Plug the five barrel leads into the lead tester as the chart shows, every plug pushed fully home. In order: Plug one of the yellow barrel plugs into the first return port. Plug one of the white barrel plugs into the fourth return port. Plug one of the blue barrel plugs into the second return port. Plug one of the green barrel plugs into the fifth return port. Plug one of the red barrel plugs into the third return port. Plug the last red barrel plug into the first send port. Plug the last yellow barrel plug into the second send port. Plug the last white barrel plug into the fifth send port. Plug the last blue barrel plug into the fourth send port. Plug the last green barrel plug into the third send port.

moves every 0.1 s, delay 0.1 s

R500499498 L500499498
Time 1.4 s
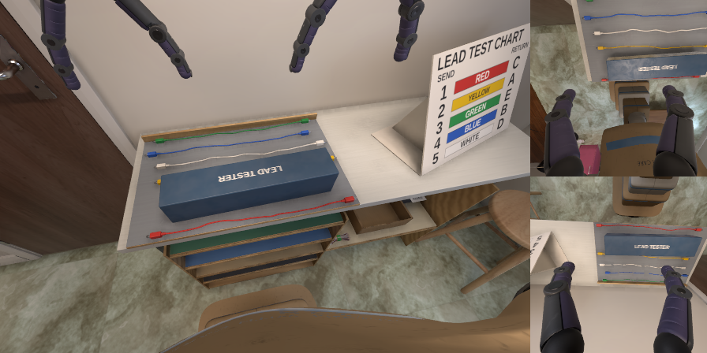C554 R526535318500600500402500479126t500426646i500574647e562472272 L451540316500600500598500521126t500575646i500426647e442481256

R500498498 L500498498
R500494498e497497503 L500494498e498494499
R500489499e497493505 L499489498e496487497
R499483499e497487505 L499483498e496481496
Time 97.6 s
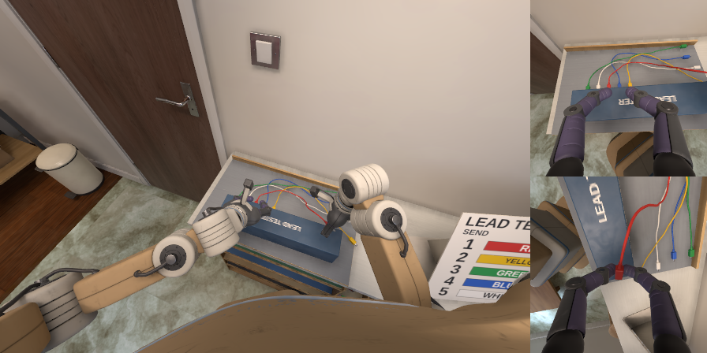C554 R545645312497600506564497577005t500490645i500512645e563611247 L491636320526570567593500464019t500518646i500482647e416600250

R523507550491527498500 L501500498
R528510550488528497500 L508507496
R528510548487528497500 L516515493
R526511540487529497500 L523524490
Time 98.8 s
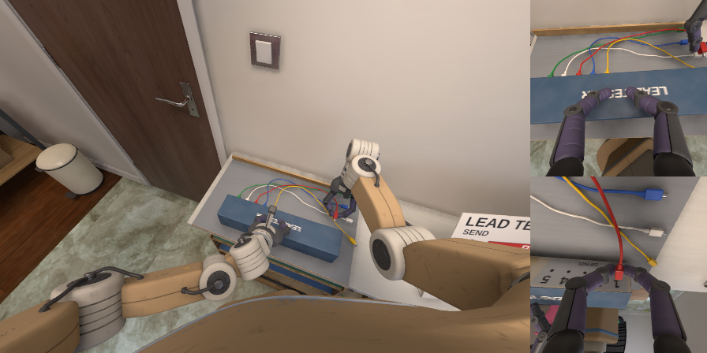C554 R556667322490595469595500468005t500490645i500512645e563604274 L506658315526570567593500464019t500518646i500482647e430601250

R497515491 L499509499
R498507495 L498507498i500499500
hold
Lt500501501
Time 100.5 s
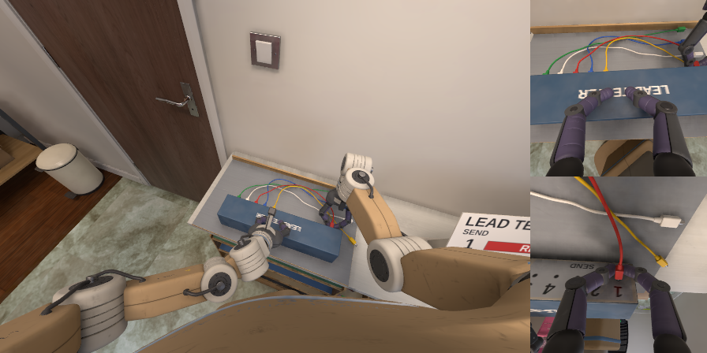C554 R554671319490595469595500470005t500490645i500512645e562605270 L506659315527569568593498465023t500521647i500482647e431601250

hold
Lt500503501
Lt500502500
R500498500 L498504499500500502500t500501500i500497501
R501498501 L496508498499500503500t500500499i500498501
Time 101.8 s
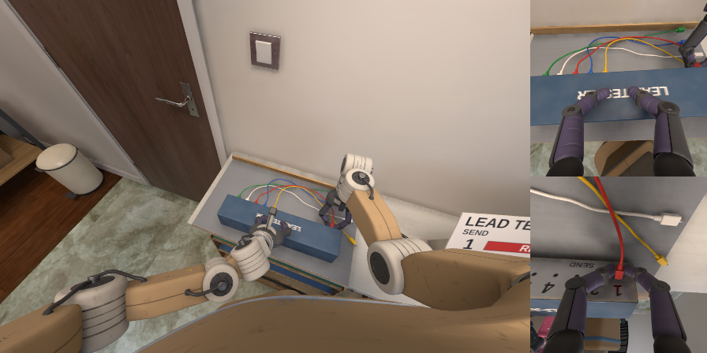C554 R554671318490595469595500470005t500490645i500512645e561606270 L506659316526569568594499465026t500522647i500480647e431601250

R497500493 Lt500494499
R497500491 Lt500494499
R497500490 Lt500494499i500503501
R496500490
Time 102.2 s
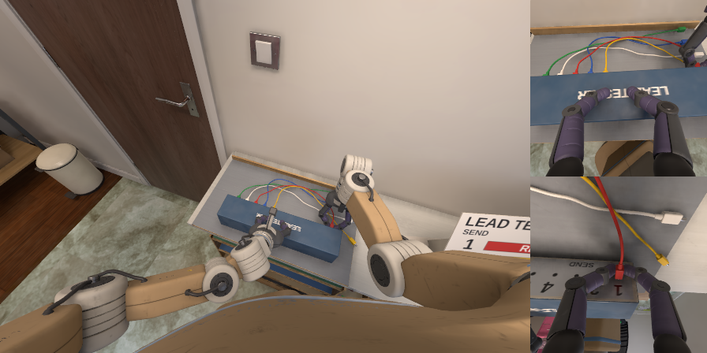C554 R554671317491595470595500470005t500490645i500512645e561606268 L506659315526569568594499465023t500519646i500480647e431601250

Li500503501
Lt500496499i500503501
Rt500523487i500466479 Li500504501
Lt500497499
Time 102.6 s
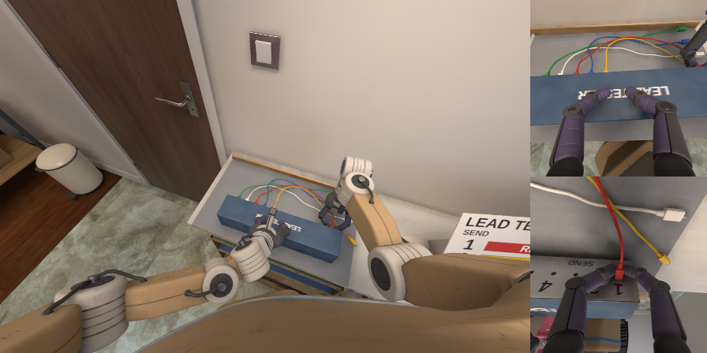C554 R553672316491595470595500470005t500490645i500512645e561606267 L506659315526569568594500465019t500517646i500481647e431601250

R499499495t500513494i500480491 Lt500499499
R500499497t500501500i500498500
R500498499t500498500i500502500 Lt500501500i500502501
R499498499500500500500t500497500i500504500
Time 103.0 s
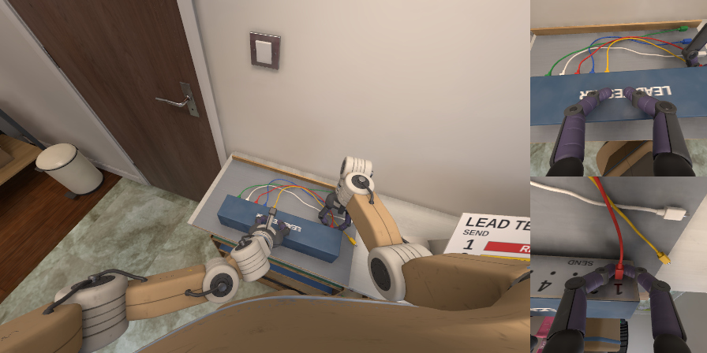C554 R554672316490595469595500470008t500488646i500513646e562606268 L506659316525569568594500465016t500515645i500483647e431601250

R501493501t500498499 Lt500502501
R503485505501499500500
R508480509502494500500t500497500 Lt500503501
R515481509505486501500 Lt500504501i500500501
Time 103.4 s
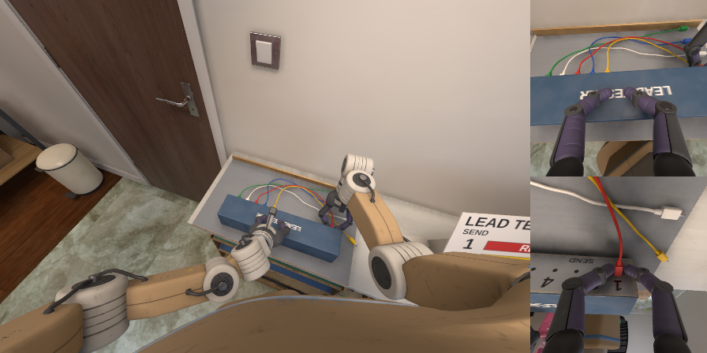C554 R554668318491595470596500471013t500486645i500516646e563606269 L506659316525569568594501465016t500516645i500483647e432601250

R521485506508478502500t500497501i500501501
R525490503510472502500t500498501 Lt500504502
R526495501510470501500t500498501i500501501 Lt500505502i500499501
R527497500511469501500i500501500
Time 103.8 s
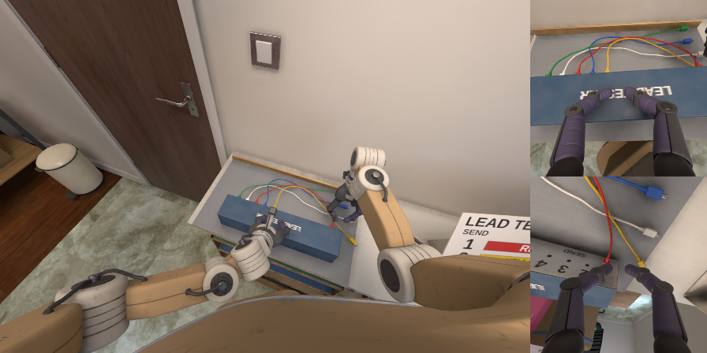C554 R563663321497598479600504504018t500483646i500517647e568608265 L506659316525569568594500465016t500516645i500483646e432601250

R524500494511469502500 Lt500506502i500499501
R520507482511469502500
R512514474510473501500 Lt500507502
R506518472508479501500 Li500499501
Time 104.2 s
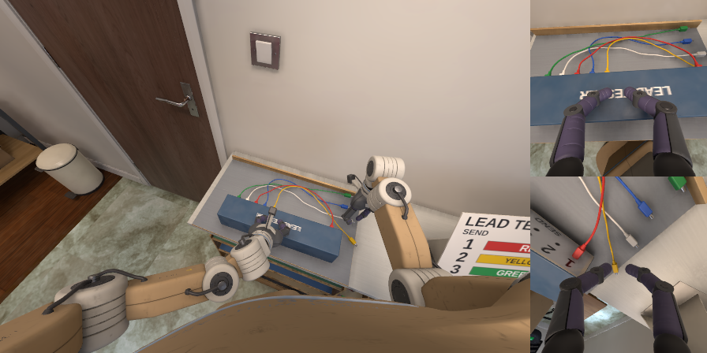C554 R572665317500600494589503546019t500482646i500518646e569611250 L506659316526569568594500465017t500516645i500483646e431601250

R500518477505487501500 Lt500508502i500498501
R497515486502494500500
R496509493 Lt500508503
R498504497
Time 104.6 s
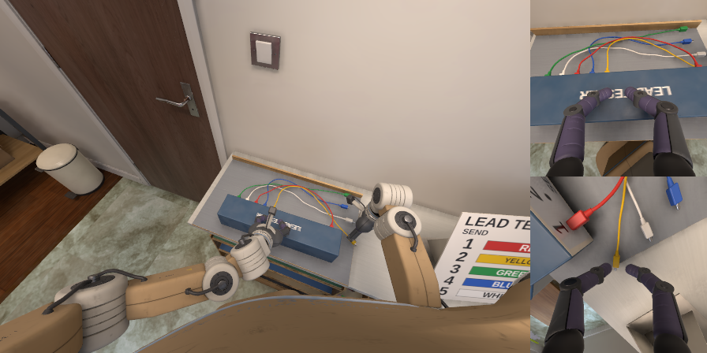C554 R573672310500600500580500560019t500482646i500518646e567611242 L506659316526569568594500465018t500517645i500483646e431601251

Lt500508503i500498502
R500499499
Lt500509503i500497502
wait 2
R500504499500503500500 Lt500509503
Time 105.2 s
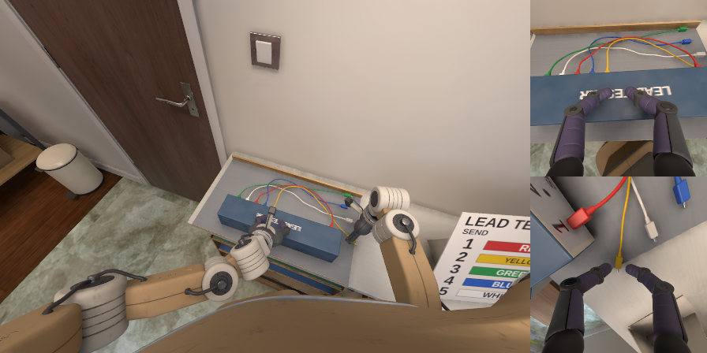C554 R572672309500600500580500560019t500482646i500518646e568611242 L506659316526569568594499465018t500518646i500483646e431601250

R500510500500505500500
R499514500500505500500 Li500496502
R499514500 L498509497499501502500t500509503
R500511499501502500500
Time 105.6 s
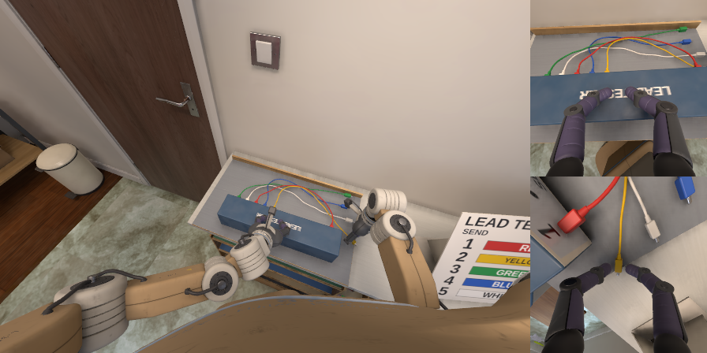C554 R572677310500600500583500555019t500482646i500518646e567611242 L506659316526569568594499465019t500518646i500483647e431601250

R500507499 Lt500510503
R500503499
Li500495502
L499509497
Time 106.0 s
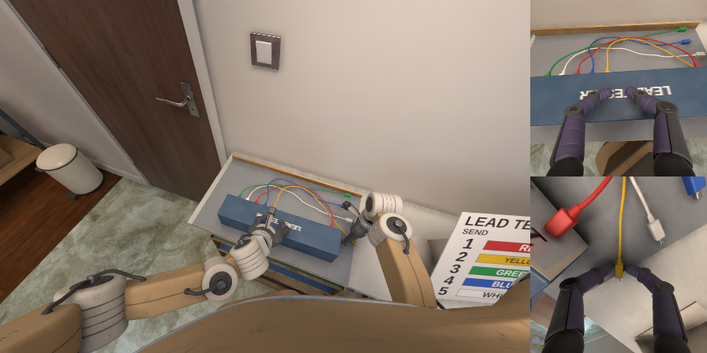C554 R572680310500600501584500554019t500482646i500518646e567611243 L506659316526568568594499465019t500518646i500483647e431601251

Rt500499500
Rt500504500i500496500
Lt500510502
Ri500496500 Li500494501
Rt500505500i500496500
Ri500496500
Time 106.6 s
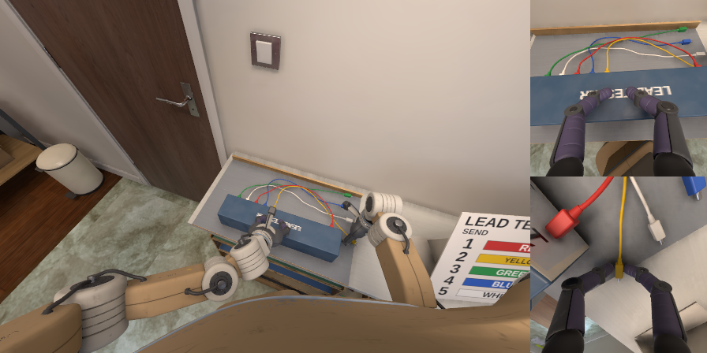C554 R572679310500600501584500554012t500485646i500514646e567611243 L506659316526568568593500464019t500519645i500483646e431601251

Rt500505500i500495500 Lt500509503i500494502
Rt500501500i500499500
Rt500510495i500485493 Lt500508503
Rt500520489i500472484
Rt500526485i500465477 Li500494503
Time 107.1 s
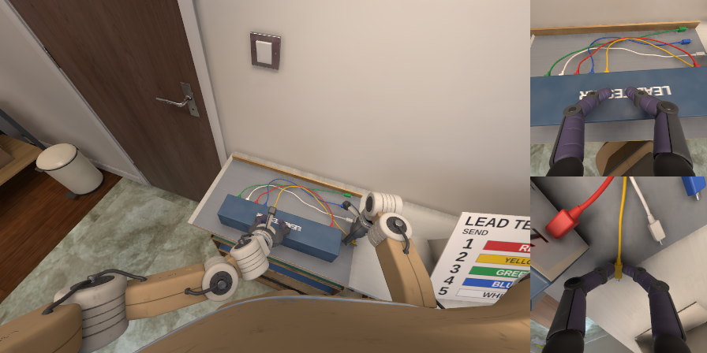C554 R572680310500600501584500554006t500488645i500511646e567611243 L506659316526568568593499464019t500518645i500482646e431601251

Rt500524487
Li500494503
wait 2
R501498500
R505490507 Li500493503
R509480517 Lt500508503
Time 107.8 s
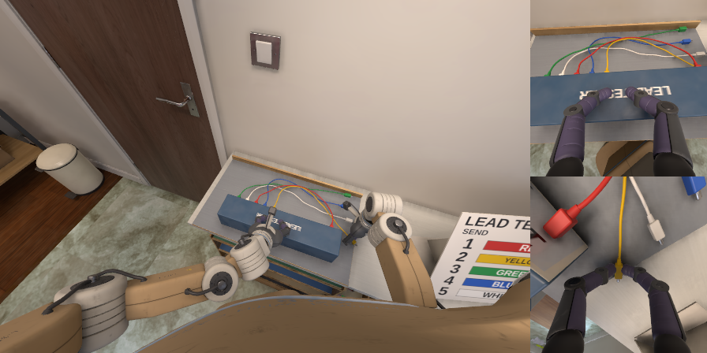C554 R573678311500600501584500554005t500489645i500511645e567611244 L506659316526568568593500464019t500518646i500482646e431601251

R509472525500503500500
R506468527500509500500
R495470524500519500500
R482476519499529500500 Lt500508502i500493502
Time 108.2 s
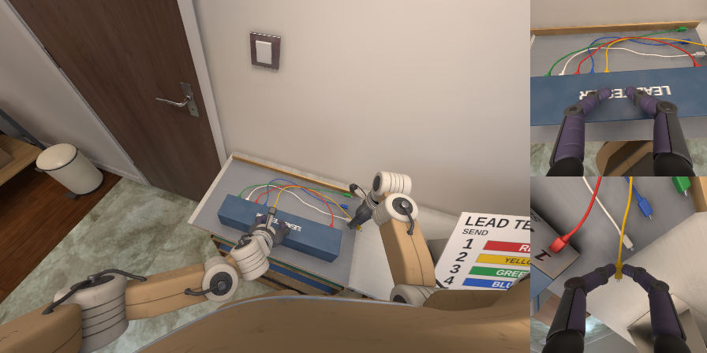C554 R574667321500600501590500543005t500489645i500511645e569610253 L506659316526568568593500464019t500518646i500482647e431601250

R470484513499534500500
R463490508500536500500
R457496504500536500500
R457502501500534500500
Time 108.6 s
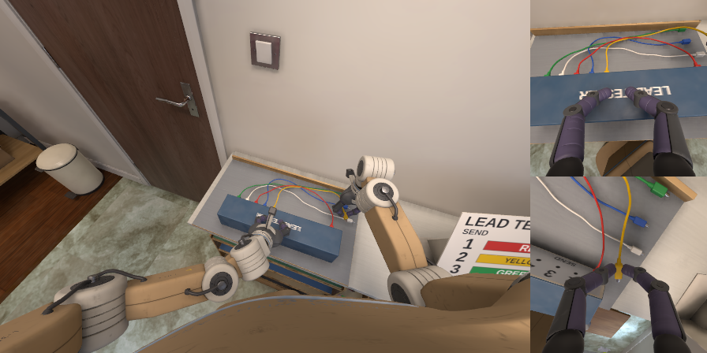C554 R560663325500600500600500494005t500489645i500511645e569609259 L506659316526568568593500464019t500518646i500482646e431601250

R462509497500527501500
R472515493501517501500
R482516492
R491512493500502500500
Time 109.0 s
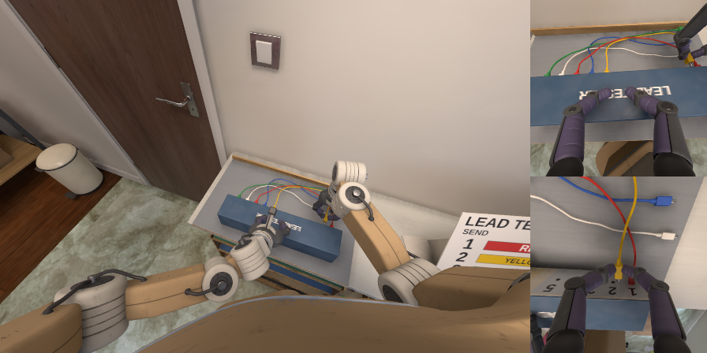C554 R548668323500600500594500467005t500489645i500511645e565609259 L506659316526568568593500464019t500518646i500482646e431601250

R496506496
Li500492503
R500500499
hold
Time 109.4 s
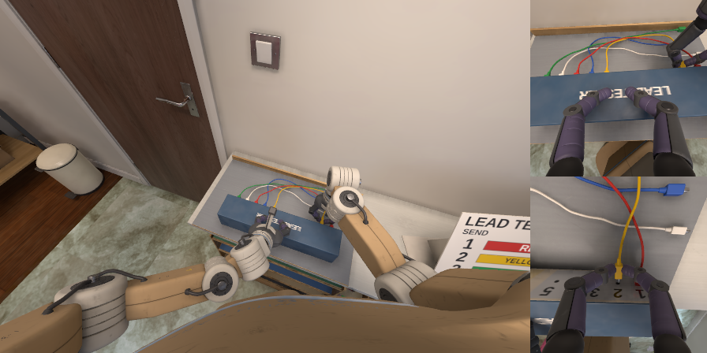C554 R547670322500600500594500467005t500489645i500511645e564609259 L506659316526568568593500464019t500518646i500482646e431601250

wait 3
R499499498 Lt500507503
R498499495
R497499493
R498499494
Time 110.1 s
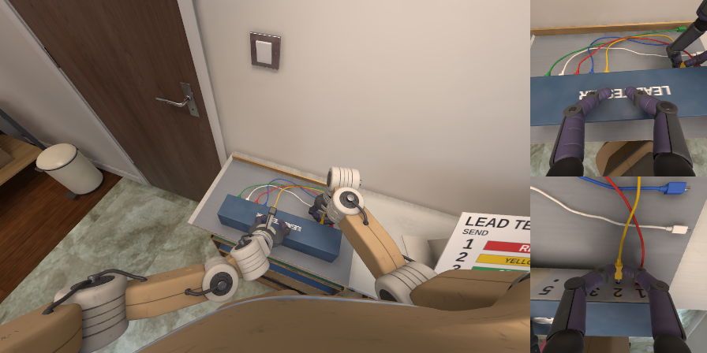C554 R546670321500600500594500467005t500489645i500511645e564610258 L506659316526568568593500464019t500517646i500482647e431601250

hold
Lt500508502
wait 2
R499500495
R498500493
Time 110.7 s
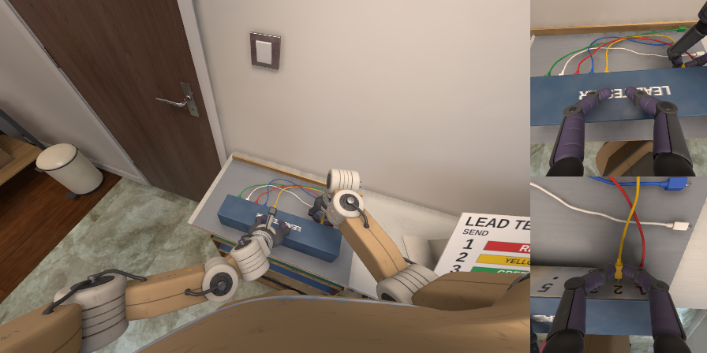C554 R546670321500600500594500467005t500489645i500511645e565610257 L506659316526568568593500464019t500518646i500482646e431601250

R497501491
R496501490
R497501490 Lt500508502
hold
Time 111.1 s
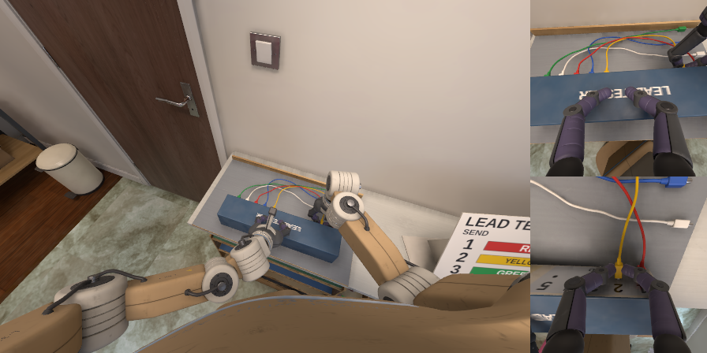C554 R546670319500600501594500467005t500489645i500511645e565610255 L506659315526569568593500464019t500518646i500482646e431601250

hold
hold
hold
R499499497t500513494i500479490 Lt500508503
R500499499t500501499i500498499
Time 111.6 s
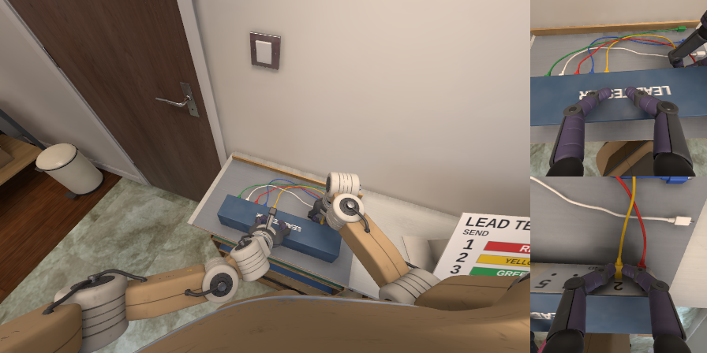C554 R546670319500600501594500467005t500489645i500511645e565610255 L506659316526568568593500464020t500518645i500482646e431601250

R500498499t500498500i500502500
R500496500t500497500i500504500
R502488504500499500500t500497500
R506480509500496500500
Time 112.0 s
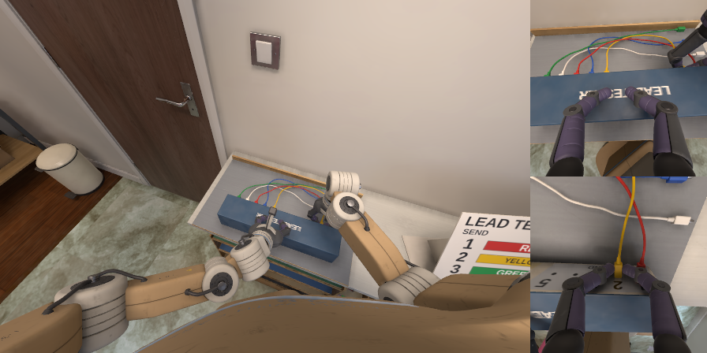C554 R546669319500600500594500467012t500485645i500514646e566610257 L506659316526568568593500464020t500518646i500482647e431601250

R512480510500486500500i500502500 Li500493503
R518485509500476500500t500498500i500502500
R521493506500469500500t500498501i500502501
R523496506500466500500i500502501
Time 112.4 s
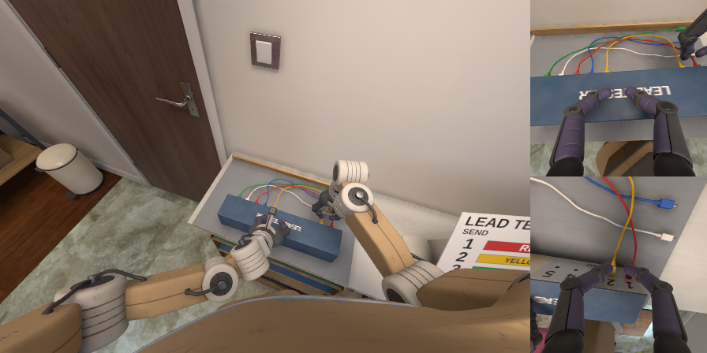C554 R551663323500600500600500490016t500483645i500516646e568609259 L506659316526568568593500464019t500518646i500482647e431601250

R524498505500464500500
R523498505500464500500
R523499504500464500500 Lt500507502
R523501504500463500500
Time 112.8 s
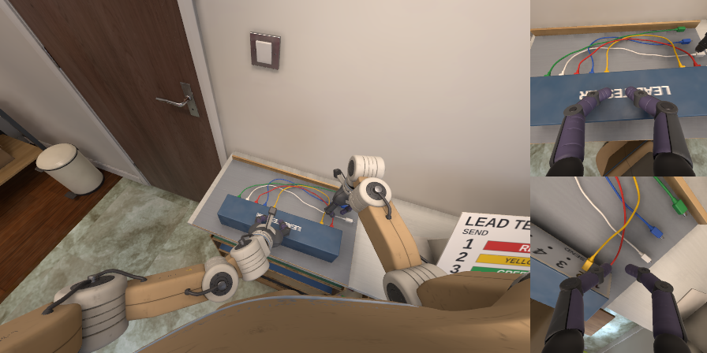C554 R561662326500600500592500540019t500482646i500517647e568609259 L506659316526568568593500464019t500518646i500482647e431601250

R521508503501464499500
R519515503501464499500
R517519501500467500500 Li500492503
R514519501500472500500
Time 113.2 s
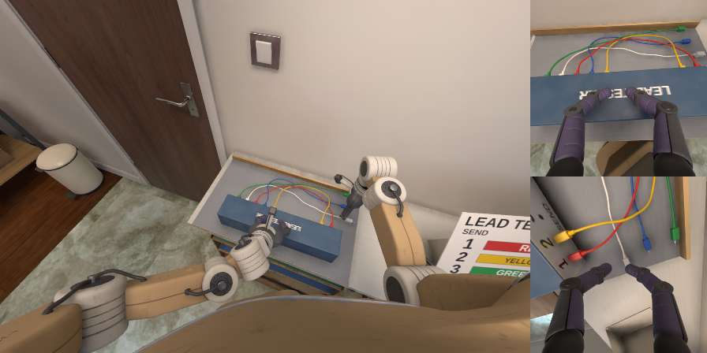C554 R569667327500600500560500580019t500482646i500517647e568609260 L506659316526568568593500464019t500518646i500482647e431601250

R509514500500480500500
R506508500501487500500
R503503500
hold
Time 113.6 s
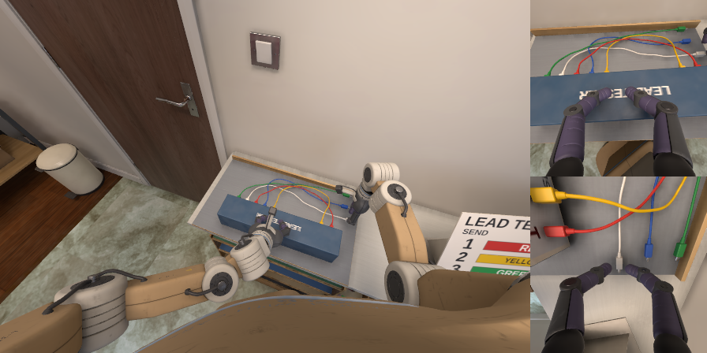C554 R573672328499600500537500593019t500482646i500517647e568609260 L506659316526568568593500464019t500518646i500482647e431601250

hold
hold
R499504499500499499500
R499510499
R500514499500498500500
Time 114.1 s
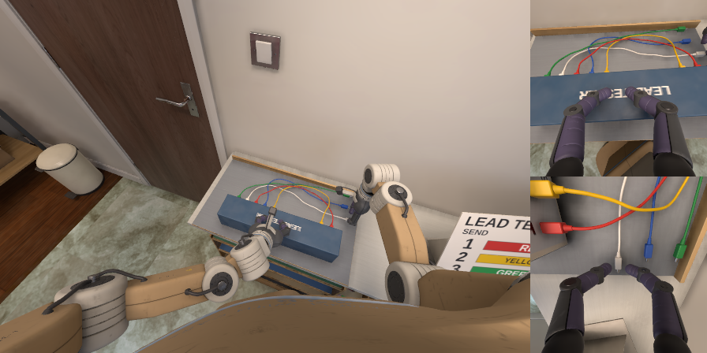C554 R573674328500600500536500593019t500482646i500517647e569609260 L506659316526568568593500464019t500518646i500482647e431601250

R500514500500499500500
R500510499
R500506499
Li500492502
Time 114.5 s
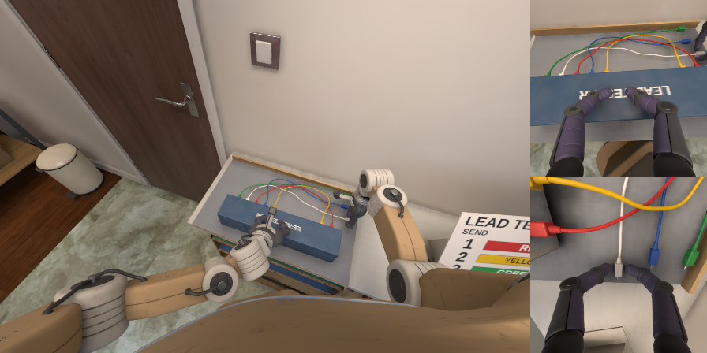C554 R573679328500600500535500594019t500482646i500517647e569609261 L506659316526568568593500464019t500518646i500482647e431601250

hold
Ri500501500
Lt500507502
Rt500505500i500495500
Ri500495500
Rt500505500i500495500
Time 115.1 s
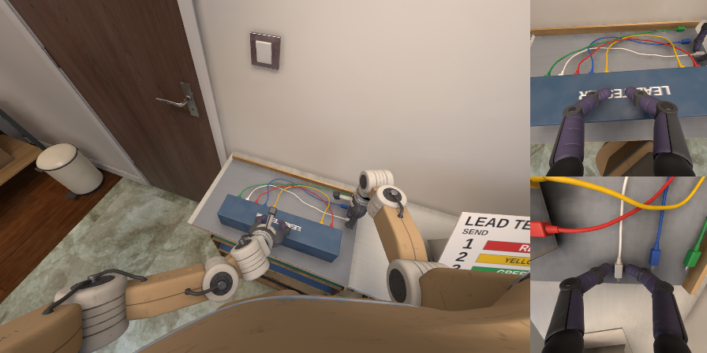C554 R573679328500600500535500594016t500483646i500516647e569609261 L506659316526568568593500464020t500518646i500482646e431601251

Rt500505500i500495500
Rt500505500i500495500 Li500493503
Rt500501500i500499500
Rt500510495i500485493
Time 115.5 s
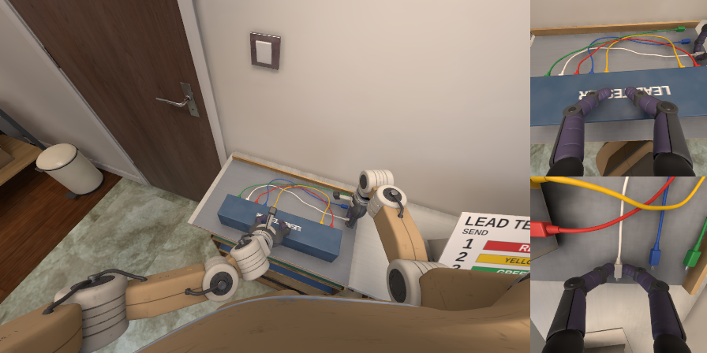C554 R573679328500600500535500594009t500486647i500512647e569609261 L506659316526568568593500464020t500518646i500482646e431601251

Rt500520490i500472484
Rt500526485i500464476
Ri500465477
R500500499
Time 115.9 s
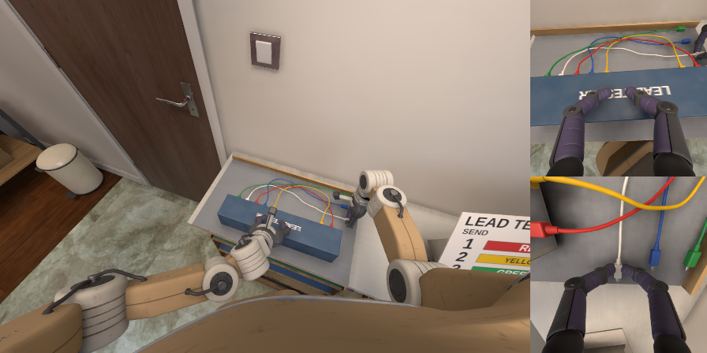C554 R573680328500600500535500594005t500489645i500510646e569609261 L506659316526568568593500464020t500518646i500482646e431601250

hold
R500498499t500524487
R500487499
R498474499500502500500
R491468501500509500500
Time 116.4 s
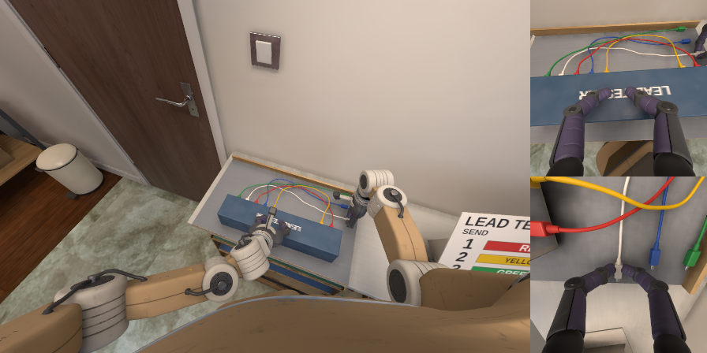C554 R573677328500600500535500594005t500489645i500511646e569609260 L506659316526568568593500464020t500518646i500482646e431601250

R484469502500518500500
R477476504500527500500
R472483505500533500500
R468487506500536500500
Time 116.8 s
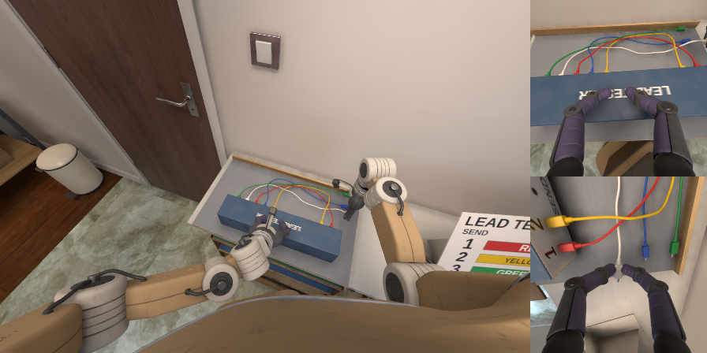C554 R566666329500600500561499580005t500489645i500511646e567609261 L506659316526568568593500464020t500518646i500482646e431601250

R466489505500537500500
R462492505500537501500
R458496506500537501500
R456499506500536501500
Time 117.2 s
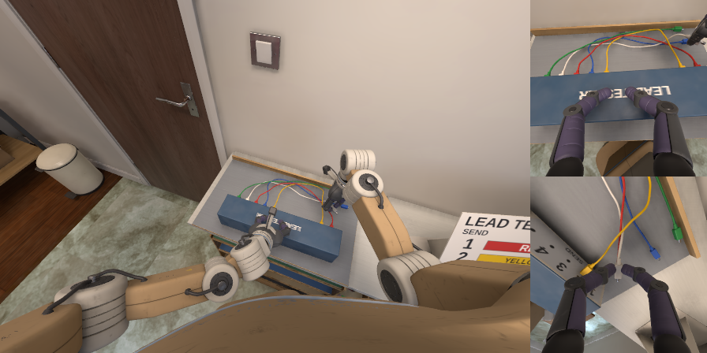C554 R551662331500600500592500539005t500489645i500511646e564607266 L506659316526568568593500464020t500518646i500482646e431601250

R453500506500536500500
R454501505500535500500
R455502504500535500500
R465508499501527500500e478493505
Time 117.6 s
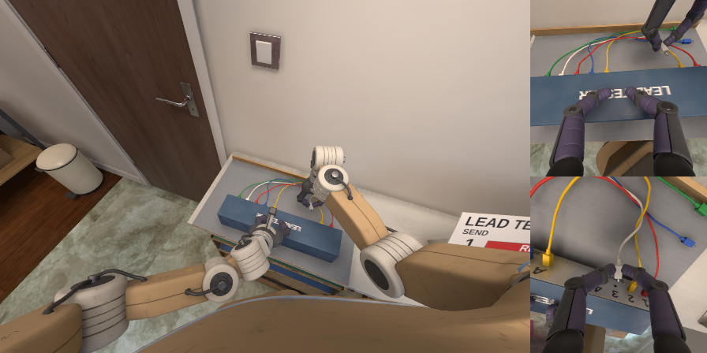C554 R533663334500600500599500488005t500489645i500511646e554603273 L506659316526568568593500464020t500518646i500482646e431601250

R475514494501517500500e483497497 Lt500507503
R487516490500508501500e490501493
R494513492
R499507495 Li500493503
